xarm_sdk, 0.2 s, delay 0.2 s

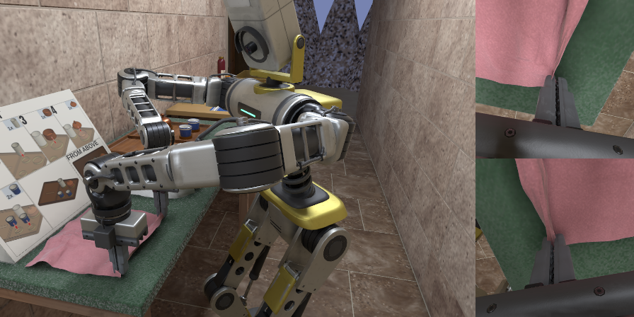R 338 -38 21, 0 0 -100, 79 -62 0, 2. L 468 132 22, 0 -1 -100, -79 62 -1, 2. Base. Camera 506 714 480, -42 -82 -38, -89 45 1
right.set_servo_cartesian([337.9, -38.2, 20.9, 180.0, 0.1, 52.0])
right.set_gripper_position(15)
left.set_servo_cartesian([467.9, 131.7, 21.5, -179.4, -0.5, -128.1])
left.set_gripper_position(14)
base.move(0.0, 0.0, 0.0)

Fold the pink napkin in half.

right.set_servo_cartesian([331.1, -35.1, 18.0, 180.1, 0.3, 52.0])
right.set_gripper_position(16)
left.set_servo_cartesian([462.7, 137.3, 18.7, -180.0, -0.1, -128.1])
left.set_gripper_position(11)
